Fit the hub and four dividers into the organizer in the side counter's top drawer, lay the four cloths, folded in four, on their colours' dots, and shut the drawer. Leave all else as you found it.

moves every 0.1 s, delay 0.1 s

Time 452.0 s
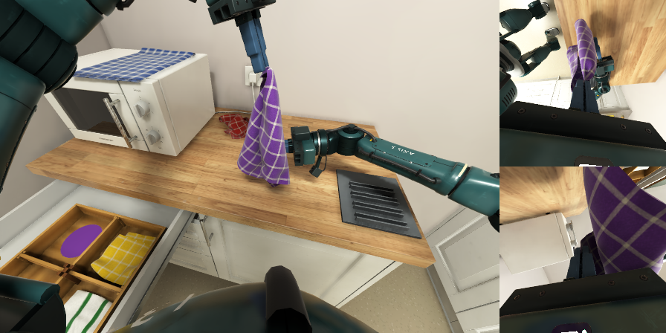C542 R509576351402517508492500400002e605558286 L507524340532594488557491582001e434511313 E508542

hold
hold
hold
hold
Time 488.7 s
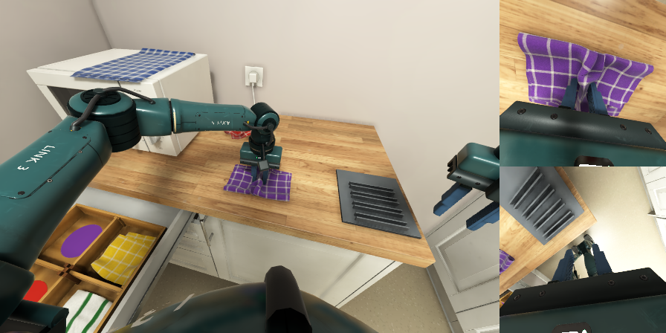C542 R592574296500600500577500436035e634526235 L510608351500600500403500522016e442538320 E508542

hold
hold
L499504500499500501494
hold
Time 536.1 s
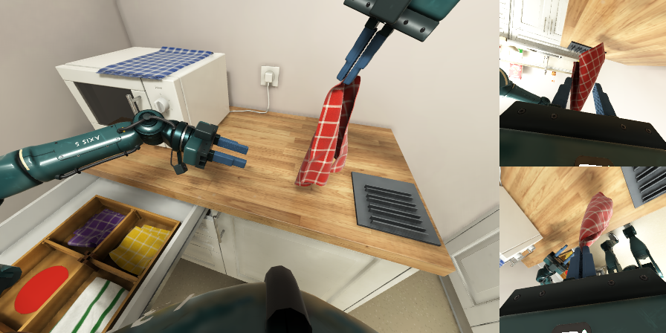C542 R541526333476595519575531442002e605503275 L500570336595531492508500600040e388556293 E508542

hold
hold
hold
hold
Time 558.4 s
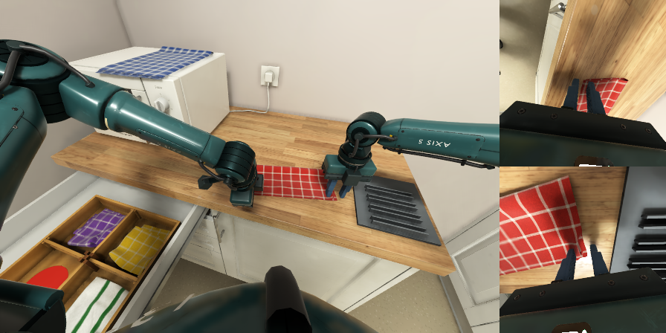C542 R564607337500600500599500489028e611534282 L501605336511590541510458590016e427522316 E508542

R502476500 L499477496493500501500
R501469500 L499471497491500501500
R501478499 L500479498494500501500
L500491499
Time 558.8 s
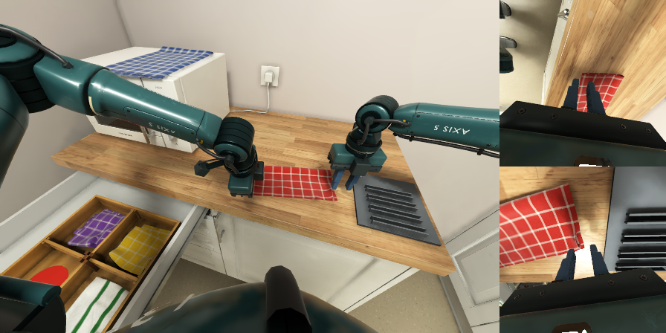C542 R565597337500600500599500489028e613530281 L501595334511594532510467594016e425517314 E508542

hold
hold
R503497497500501500500 L503501502499504501503
R507493493500502500503 L507501504498508502510
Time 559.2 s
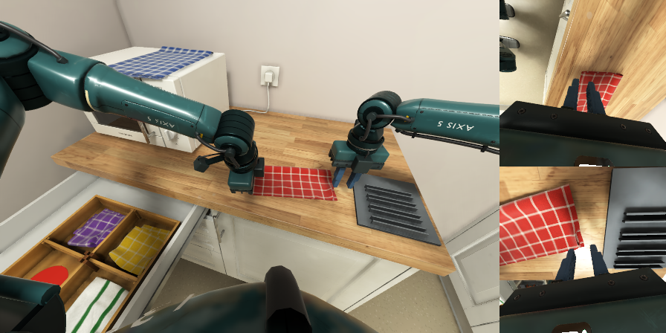C542 R566596336500600500599500488028e614529280 L501594334511595530513468594019e425516314 E508542

R512489490500502500500 L511501505496512503500
R514487487500503500500 L513501506495515504506
R515487486500503500500 L514502507495516505500
R515486485500503500500 L513502507496517505506
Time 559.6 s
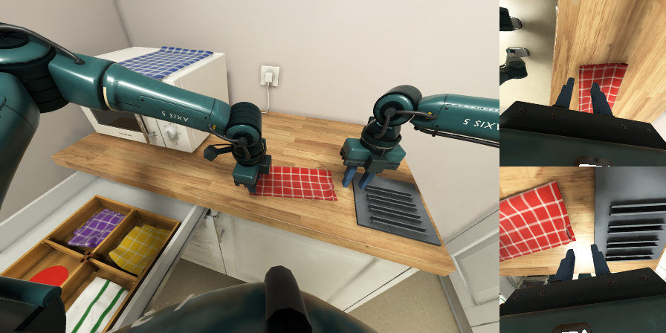C542 R571591331500600500599500484031e619527274 L506595337511597522533476591032e429518315 E508542

R515486485500503500500 L514501507496517504500
R515486485500504500503 L513501507495517504506
R515486486499504500500 L513502507495517505500
R515486486499503500500 L513502507496517505506
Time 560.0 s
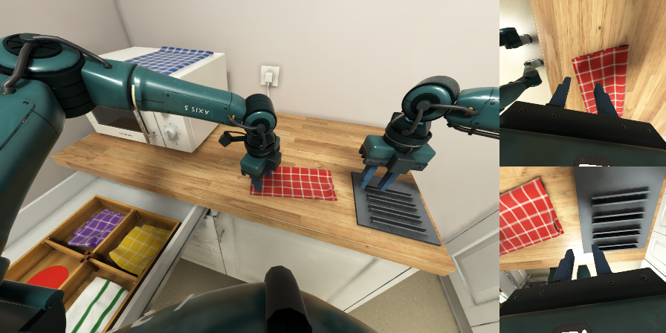C542 R577585325500600500598500479034e624526266 L512595340509599513556485581044e436522317 E508542

R515486486500503500500 L513501507496516505500
R514487485500503500500 L513501508495516504506
R513489483500503500500e508495481 L513501508495517504500
R511492481499503500500e508497481 L512501508496517505506
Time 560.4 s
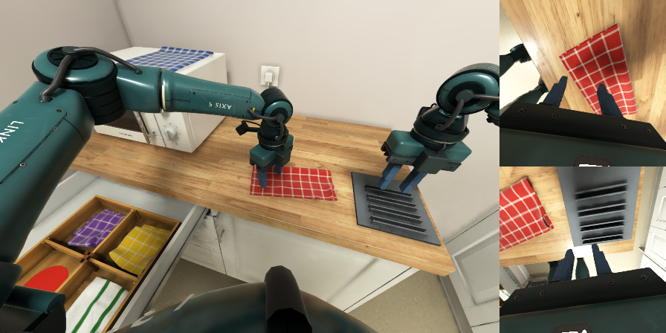C542 R583580318500600501597501475034e628525257 L518596343504600504575494565056e445525319 E508542

R509494479499503500500 L512502507497517504500
R507496477500503500500 L512503506498517503506
R506496477500503499500 L512504506499517502500
R507496476500503499500 L513504505500517501506
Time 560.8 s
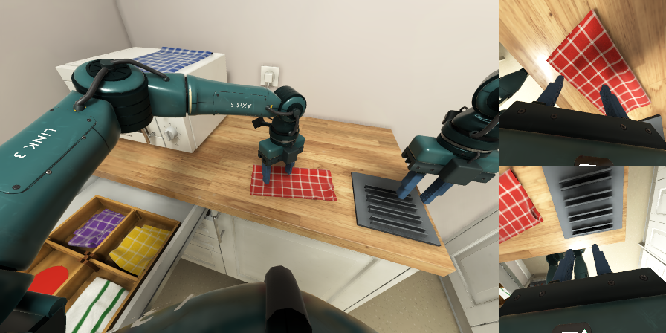C542 R586578310500600500596501471034e631526251 L522597345500600500588500547069e452528319 E508542

R507496476500503500500 L513505505500518500500
R507497476499503500500 L512505505500518500506
R507496477499503500500 L512504506500518500500
R507496477500503500500 L512505506500518500506
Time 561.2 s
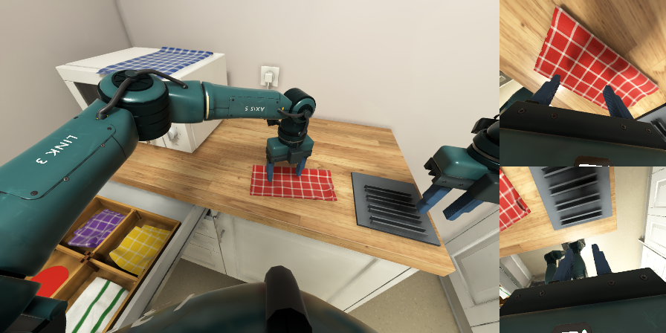C542 R589576300500600500594500467034e634529241 L528599347500600500597500523081e459531318 E508542

R507496476500504500500 L513505505500518500500
R507497476 L512505505500517500503
R506497482499502500500 L510504504500514500500
R504498488500502500500 L506503503500509500500
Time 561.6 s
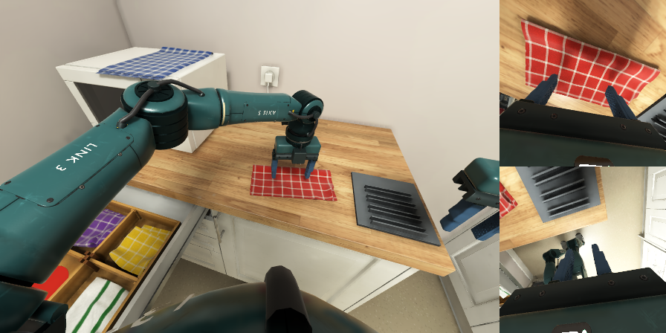C542 R592574289500600500593500462034e635534230 L533601350500600500600500495090e467535317 E508542

R502499494 L503501502500505500500
R500500498
hold
hold
L500501500
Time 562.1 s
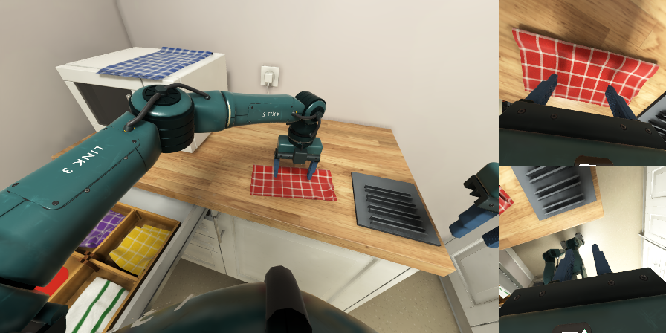C542 R593574288500600500592500461034e636535228 L534601350500600499600500491090e468536317 E508542

L501507500
L502514500
R500500500 L502517501
L502517501
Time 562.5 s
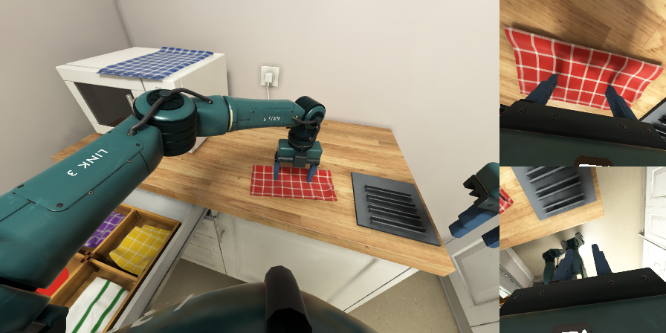C542 R593574288500600500592500461034e636535228 L535606350500600499600500491090e469539316 E508542

L501511501
L500507500
L500505500500499500500
hold
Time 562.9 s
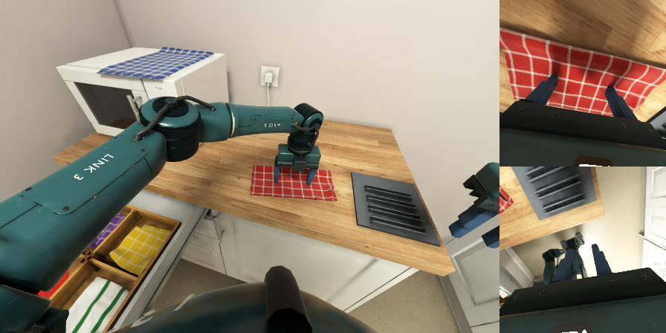C542 R593574288500600501592500461034e636535228 L535608351501600500600499491090e470540317 E508542

L500504500
L499503500500500501495
hold
hold
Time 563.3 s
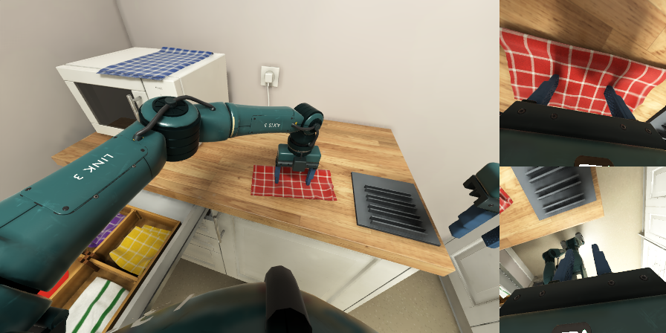C542 R593574288500600500592500461034e636535228 L535608351500600500600500491085e469540316 E508542

hold
L499504500500500500494
hold
hold
L500503500
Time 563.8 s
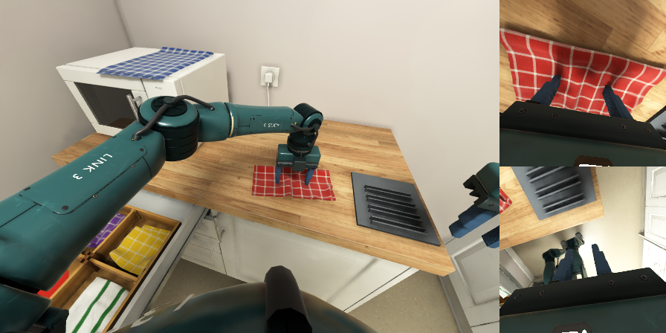C542 R593574288500600500592500461034e636535228 L535608351501600500600499491079e469540317 E508542

L500503500500500501495
hold
hold
hold
L499504500500500500495
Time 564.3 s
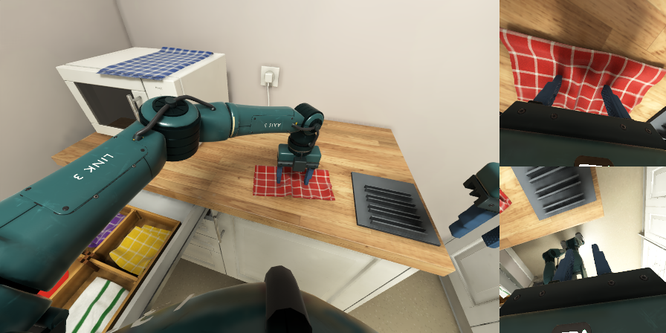C542 R593574288500600500592500461034e636535228 L535608351500600500600500491075e469540316 E508542

hold
L499503500
hold
L499503500499500501495
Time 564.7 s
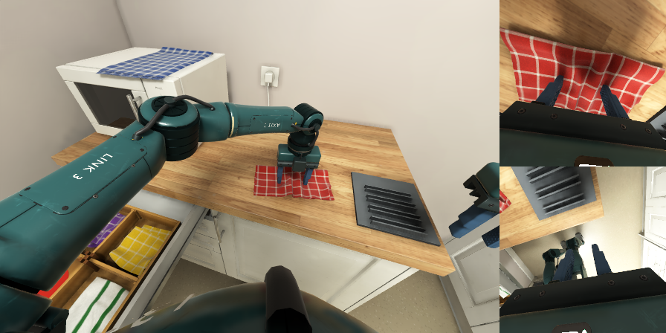C542 R593574288500600500592500461034e636535228 L535608351501600500600499491070e469540316 E508542

hold
hold
L499504500
L499504500500500500494
hold
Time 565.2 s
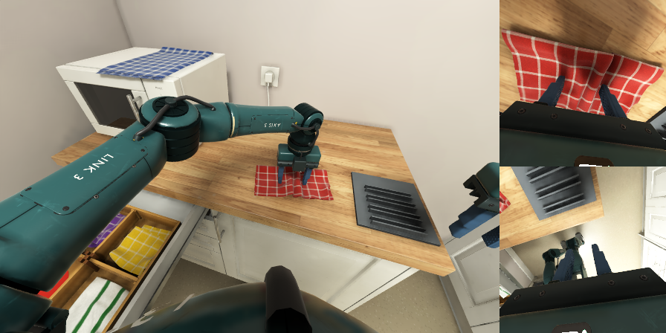C542 R593574288500600500592500461034e636535228 L535608351501600500600499491061e469540316 E508542

hold
L500503499
L500503500500500501495
hold
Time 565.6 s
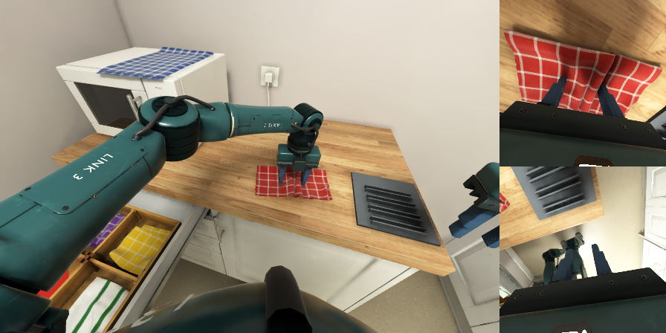C542 R593574288500600500592500461034e636535228 L535608351501600500600499491056e469540316 E508542

hold
L499504500
L499504500500500500495
hold
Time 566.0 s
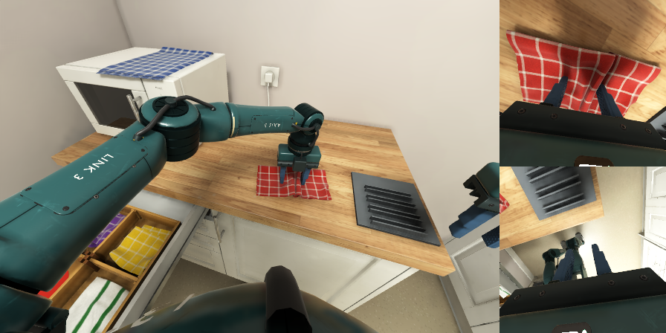C542 R593574288500600500592500461034e636535228 L535608351501600500600499491050e469540317 E508542

L499503500
hold
L499503500500500501495
hold
L500504500
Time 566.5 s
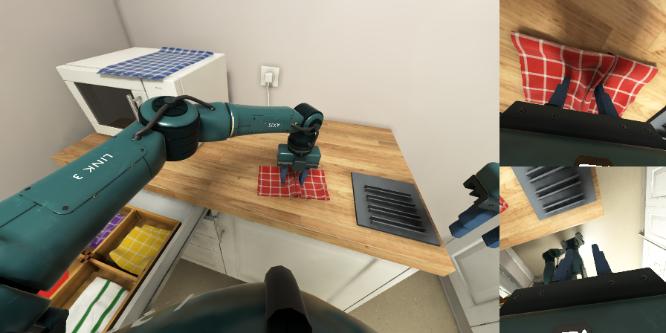C542 R593574288500600500592500461034e636535228 L535608351500600500600500491045e469540316 E508542

hold
L499504500499500500494
hold
L499503500
